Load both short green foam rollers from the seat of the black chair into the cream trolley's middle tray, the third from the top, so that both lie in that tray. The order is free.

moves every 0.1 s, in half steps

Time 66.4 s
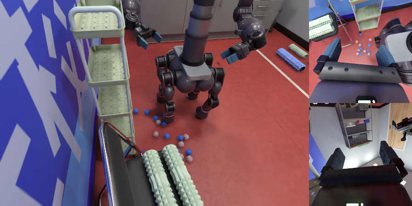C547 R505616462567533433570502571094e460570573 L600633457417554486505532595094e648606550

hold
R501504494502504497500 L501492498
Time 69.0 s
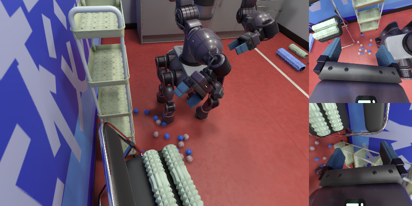C547 R534623366433565464438424480094e543584467 L605617453417554486505532595094e652606545

R504494489
R499498497498502499500
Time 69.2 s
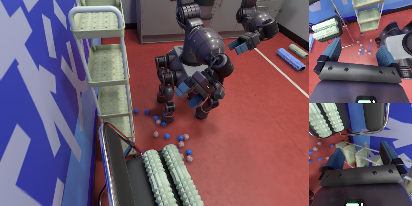C547 R534623365432565465437425482094e544581464 L604617453417554486505532595094e652606545

hold
hold
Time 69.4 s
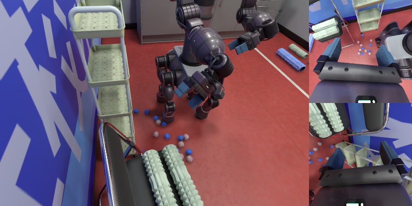C547 R534623365432565465437425482094e544582465 L604617453417554486505532595094e652606545

R500504500 L500502500
R500512500e496510500 L500510500e503508499
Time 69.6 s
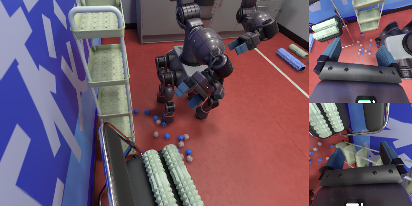C547 R534623365432565465437425482094e544582465 L604617453417554486505532595094e652606545

R500520500e494524499 L499520502e507518500
R499532502e496538500 L499530502e512528500
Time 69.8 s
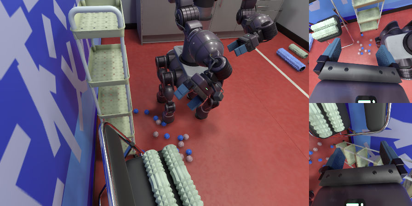C547 R534626365432565465437424482094e543584464 L604620453417554486505532595094e652608545

R499540502503500499500e497548501 L500536500e513536498
R499550502e497556501 L500546500502500501500e513542498
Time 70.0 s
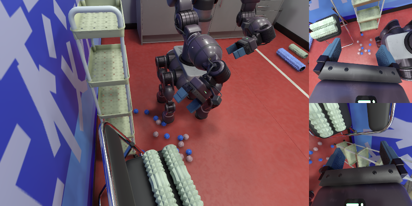C547 R534631366433565466437425481094e543589465 L604624454417554486505532595094e654611545

R500558500e496558500 L500556500e512544500
R500556500e497558501 L500554500e512542500
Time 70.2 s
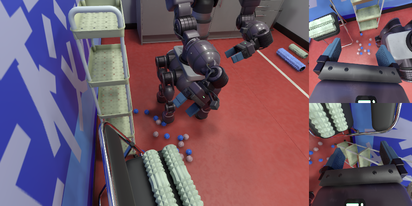C547 R534638366433566466437425481094e542595464 L604631454417554487505531595094e655616545

R499550502e497558501 L501548503e510542499
R500542500e499560502 L501540503501500498500e507540500
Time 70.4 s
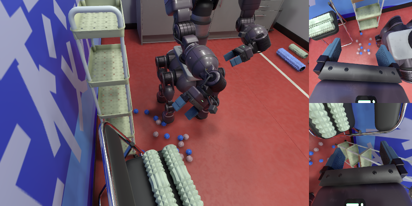C547 R534643366433566466437425481094e542601465 L604636454417554487505531595094e656621545

R499544502502500501500e499560502 L499542502e508542498
R499546502e500562500 L498544499502500501500e508542498
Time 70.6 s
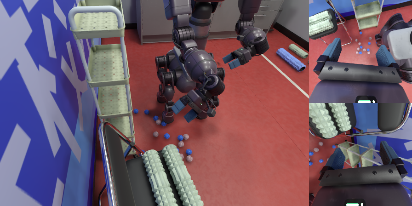C547 R534648366432566466437425480094e542608465 L604641454417555487505530595094e657625545

R499548502e499564502 L500546500e508542498
R500544500e501564503 L500542500e510540499
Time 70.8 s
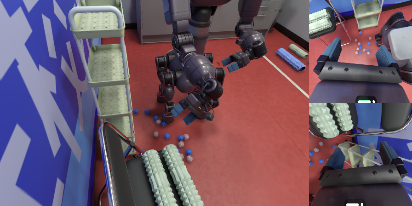C547 R534653366432566466437425480094e542615465 L604645454417554487505530595094e658630545

R500544500e502562501 L499542502e509540501
R500542500502500501500e500562500 L499540502e507540500
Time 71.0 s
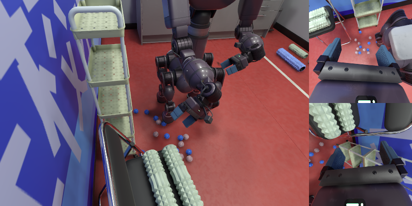C547 R534657366432566466437425480094e542622465 L604649454417554487505530595094e659634545

R500544500e500564500 L499542502e508540498
R500544500e502564501 L500544500e510540499
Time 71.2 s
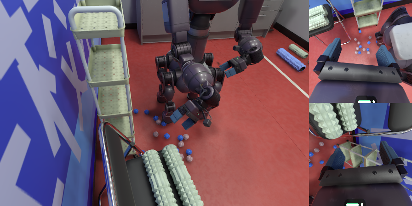C547 R534663366432566467437425480094e542629465 L604655454417554487505530595094e660638545

R499544502e501564503 L500544500502500501500e510538499
R500538500e502562501 L500538500e508538498
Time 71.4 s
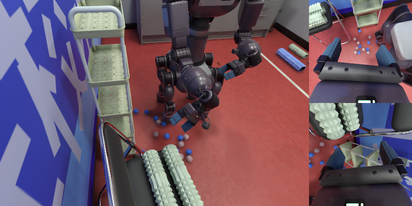C547 R533668367432566467437425480094e542635466 L604659454417554488505529595094e661642545

R500538500e500562500 L500538500e508538498
R501540498e500562500 L500540500e510538499
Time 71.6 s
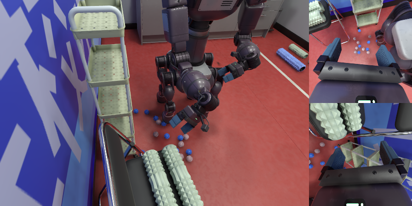C547 R533672367432566467437425480094e542642466 L604664455417554488505529596094e662647545

R500540500e503562499 L500542500e511538497
R501538498e503560499 L500540500498500499500e511538497
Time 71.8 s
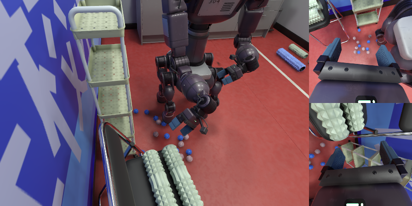C547 R533676367432566467437425480094e542649466 L604668455417554488505529596094e663651545

R501536498e503560499 L500538500e511536497
R499534497497500501500e503558499 L499538497e512536495
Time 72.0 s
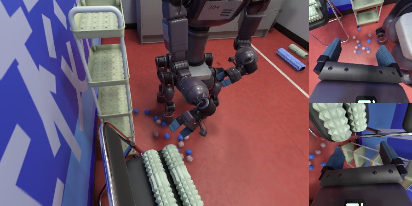C547 R534680367432566467437425480094e543655465 L604672454417554487505530595094e664655544

R499532497e504556498 L500536496e513536494
R500522496498500499500e505554496 L500528496497500501500e513536494
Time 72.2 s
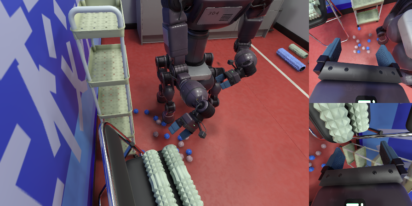C547 R534683366432566466437425480094e543661465 L604676454417554487505530595094e666658544

R500512496498500499500e506548494 L500518496e513532494
R501502494496500500500e505528496 L502508497497500498500e513518494
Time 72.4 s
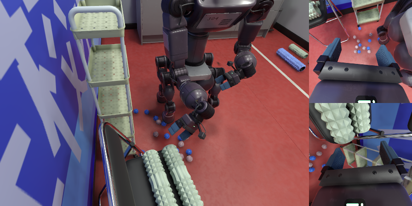C547 R534684366433566466437425481094e544667465 L604677453417554486505531595094e667662543

R503496495e504506498 Le510504494
L500500500
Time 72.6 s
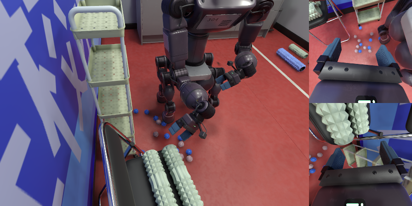C547 R534682365433565465436425482094e544668464 L605677453418555486505532594094e668663542

L499504502
hold
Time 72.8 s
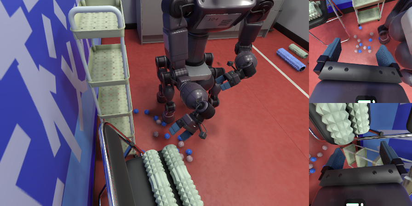C547 R534683365433565465437425482094e544667464 L604677453417555486505532595094e668663542

R499502502
R501504494502500497500
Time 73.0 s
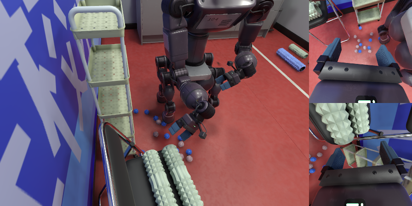C547 R534683365433565465436425482094e544668464 L604677453417555486505532595094e668663542

R507512476503500490500
R513516454507500483500
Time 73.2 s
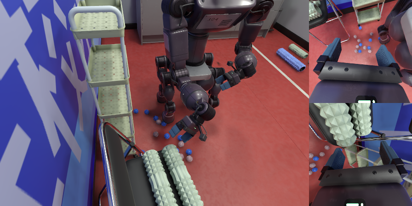C547 R535685362436569466433428481094e545667462 L604677453417555486505532595094e668663542

R518520438510500476500
R521524429510498471500
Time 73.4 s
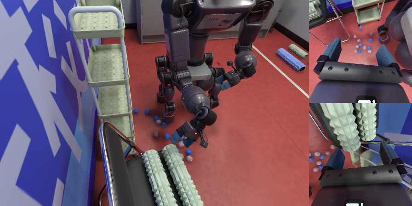C547 R537687354443576469427436478094e547664455 L604677453417555486505532595094e668663542

R524524428511498469500
R524524428513500470500
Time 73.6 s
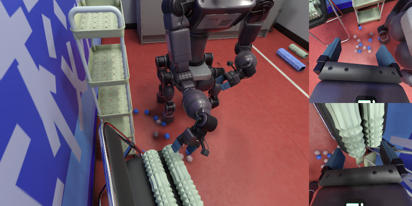C547 R539689348450581471422443476094e548661447 L604677453417555486505532595094e668663542

R523524430512500472500
R520522435509498473500
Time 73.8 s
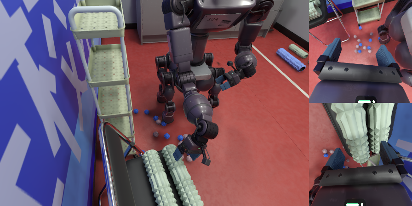C547 R542692339460589476415455473094e549656438 L604677453417555486505532595094e668663542

R515516451506498478500
R508508470504500486500
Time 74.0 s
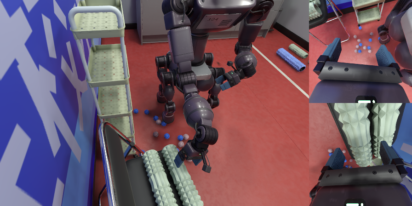C547 R543693334467592478412461472094e549652431 L604677453417555486505532595094e668663542

R504504489
hold
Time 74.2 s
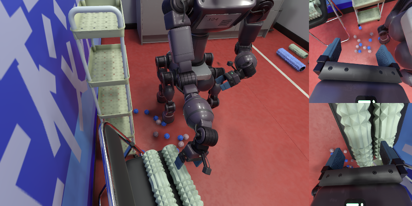C547 R544693333468592478412463472094e549651429 L604677453417555486505532595094e668663542

hold
hold
R495524497499498502500
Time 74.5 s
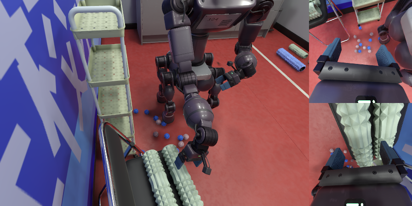C547 R544693333468592478412463472094e549651430 L604677453417555486505532595094e668663542

R490546494497496501500
R483562493
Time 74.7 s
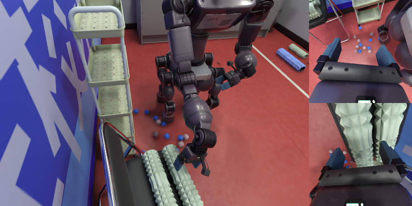C547 R542698333468592477412462471094e547651429 L604677453417555486505532595094e668663542

R482562492497498498500
R480558491
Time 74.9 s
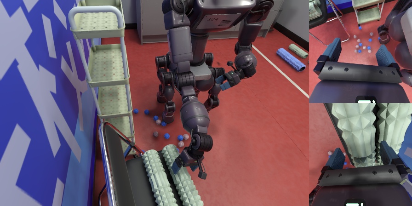C547 R541705332469592476412462471094e545651428 L604677453417555486505532595094e668663542

R481552493
R487536495
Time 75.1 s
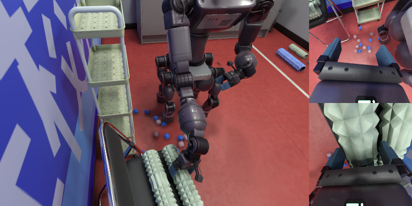C547 R538711331469592475412462471094e544650426 L604677453417555486505532595094e668663542

R493520496500500500460
R498510496500500500460
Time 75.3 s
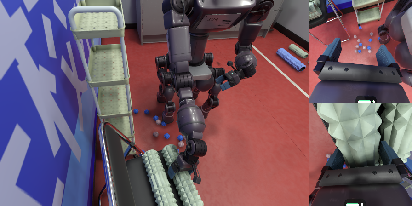C547 R537713330469592475412462471094e543649425 L604677453417555486505532595094e668663542

R498506499500500500460
hold
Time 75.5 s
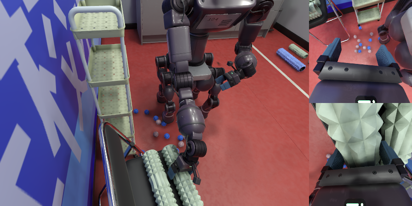C547 R537714330469592475412462471094e543648424 L604677453417555486505532595094e668663542

hold
R501502503500500500460
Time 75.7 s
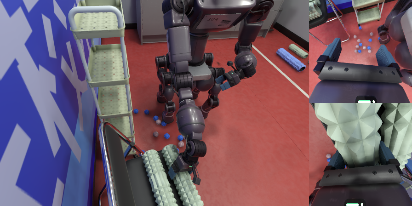C547 R537714330469592475412462471084e542649425 L604677453417555486505532595094e668663542

R502502501500500500490
R502502501502500501490
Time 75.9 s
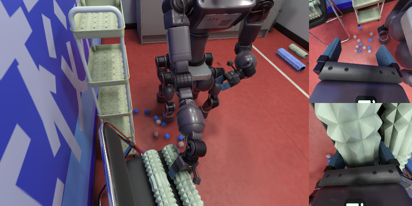C547 R537714330469592475412462471084e542649425 L604677453417555486505532595094e668663542

R502502501500500500490
hold
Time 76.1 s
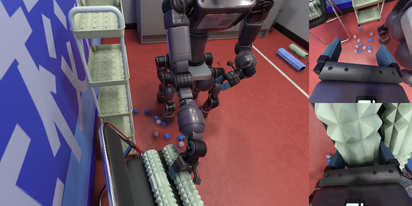C547 R537714330468591475412462471083e543649425 L604677453417555486505532595094e668663542

hold
R499502502
hold
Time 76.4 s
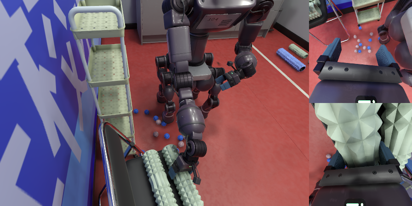C547 R537714330469592475412462471083e543649425 L604677453417555486505532595094e668663542

hold
R503482502
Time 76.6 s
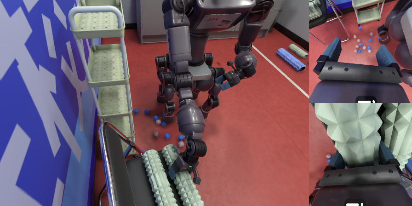C547 R537714330469592475412462471083e543649425 L604677453417555486505532595094e668663542

R504462505
R508438510498500503500
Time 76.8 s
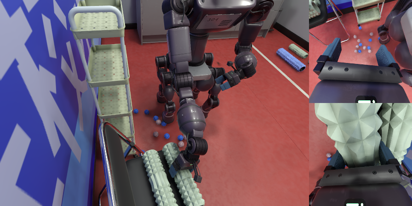C547 R538710331469592475412462471083e543650427 L604677453417555486505532595094e668663542

R510432522498502508500
R509442547495504516500
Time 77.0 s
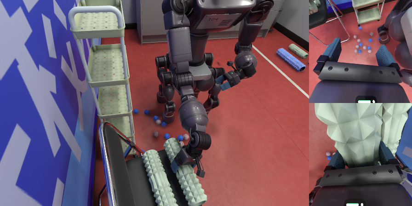C547 R539701334465590474413458472083e545652430 L604677453417555486505532595094e668663542

R507454571495504525500e524542577
R505466591492504533500
